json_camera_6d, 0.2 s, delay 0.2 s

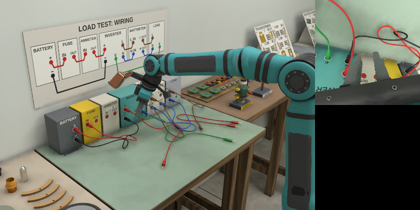R -80 29 1432, -35 82 45, -17 42 -89, 24. Camera 742, 0 -91 -42
{"arm": {"position": [-0.080, 0.029, 1.432], "rotation": [0.920, 0.392, 0.005, -0.174, 0.419, -0.891], "gripper": 0.024}}

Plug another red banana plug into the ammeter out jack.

{"arm": {"position": [-0.042, 0.078, 1.372], "rotation": [0.819, 0.121, 0.561, 0.488, 0.368, -0.792], "gripper": 0.024}}
